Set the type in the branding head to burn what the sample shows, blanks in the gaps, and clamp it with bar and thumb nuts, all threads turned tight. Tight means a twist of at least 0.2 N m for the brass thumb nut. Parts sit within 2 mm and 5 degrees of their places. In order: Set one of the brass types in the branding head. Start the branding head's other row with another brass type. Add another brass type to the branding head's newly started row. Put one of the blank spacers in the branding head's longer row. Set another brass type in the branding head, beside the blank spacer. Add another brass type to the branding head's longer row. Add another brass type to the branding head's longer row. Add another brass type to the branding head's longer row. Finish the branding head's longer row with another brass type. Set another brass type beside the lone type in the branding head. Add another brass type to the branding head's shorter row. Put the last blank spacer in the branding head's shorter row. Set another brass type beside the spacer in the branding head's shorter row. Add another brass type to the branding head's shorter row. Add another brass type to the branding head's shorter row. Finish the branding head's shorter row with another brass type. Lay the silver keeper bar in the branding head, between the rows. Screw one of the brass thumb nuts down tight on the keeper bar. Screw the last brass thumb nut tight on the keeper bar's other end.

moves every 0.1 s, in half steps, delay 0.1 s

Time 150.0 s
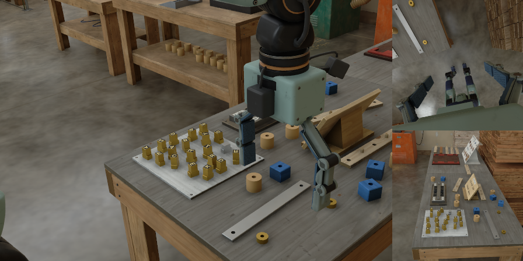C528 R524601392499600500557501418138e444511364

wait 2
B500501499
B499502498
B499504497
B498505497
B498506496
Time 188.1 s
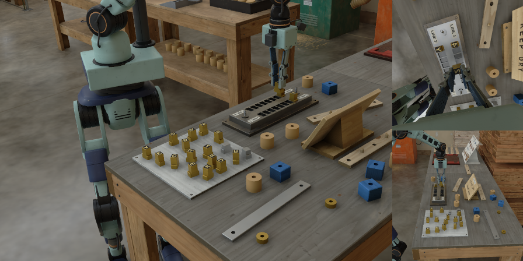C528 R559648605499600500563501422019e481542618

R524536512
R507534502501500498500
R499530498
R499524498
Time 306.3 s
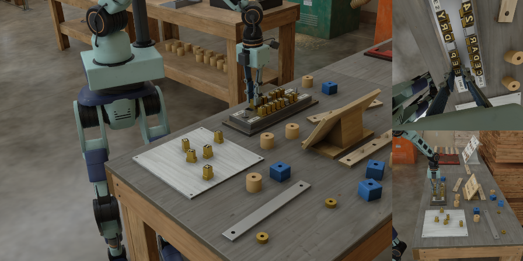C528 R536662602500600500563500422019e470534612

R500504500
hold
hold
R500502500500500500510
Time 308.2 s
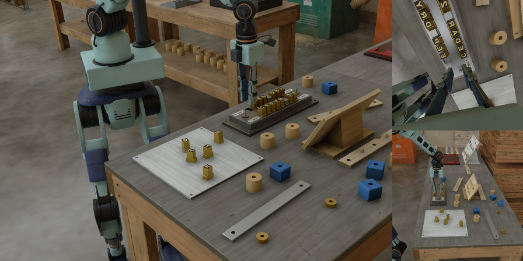C528 R529654587500600500549500413027e463531609

R449500390500554500500
R451502391500554500500
R451502389500554500500
R451502391498554501500
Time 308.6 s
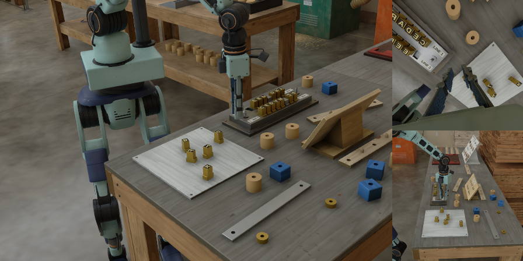C528 R518654563500600501510501401027e459532602

R449500390498554501500
R451500391500554500500
R451500389500554500500
R451502389498554501500
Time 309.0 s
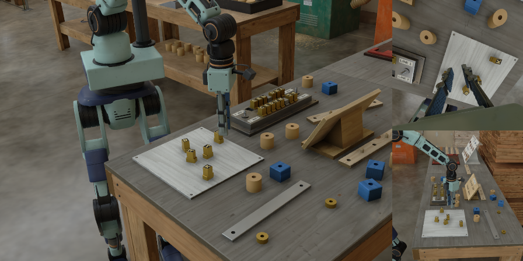C528 R507654539500600501469501405027e456537594

R451502391498552501500
R456508402498542501500
R462516417498530501500
R475526447498518501500
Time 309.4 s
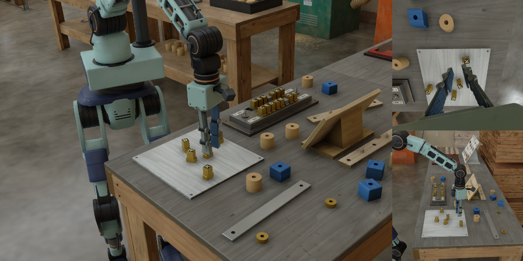C528 R497655517500600501439500421027e455545584

R486530471
R497522490
hold
R500502500
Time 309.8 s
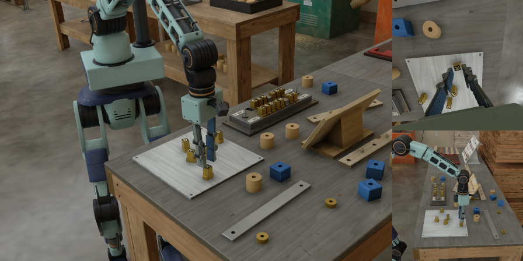C528 R494660511500600500434500425027e455552579

hold
hold
hold
R501512502
R501524502
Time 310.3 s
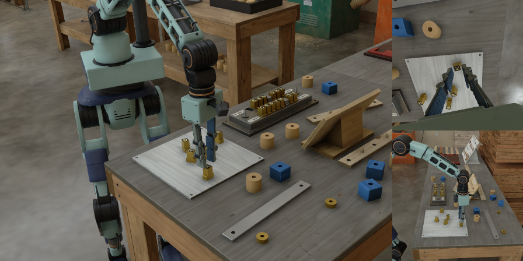C528 R494660511500600500434500425027e455551579

R498530501
R500524500
R500516500
R500508500
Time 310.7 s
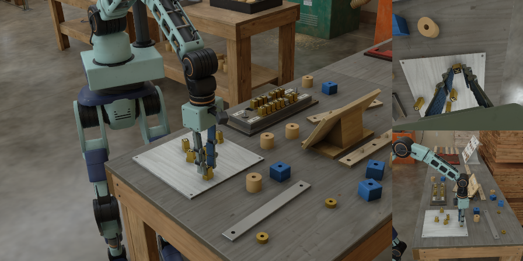C528 R494666512500600500434500425027e456554578

hold
hold
R500500500500500500486
hold
hold
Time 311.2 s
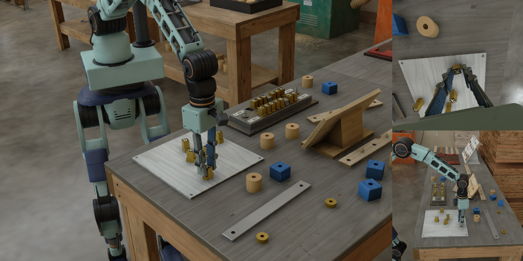C528 R494667511500600500434500424027e456554578

hold
hold
R500500500500500500492
hold
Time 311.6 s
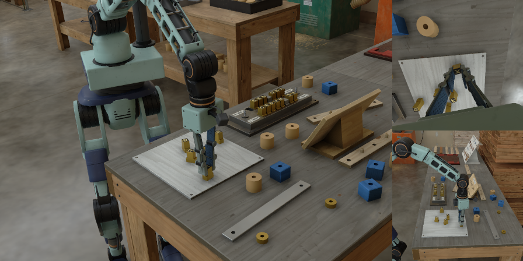C528 R494667511500600500434500424019e456554578

hold
R500490500
R500478500
R500458500
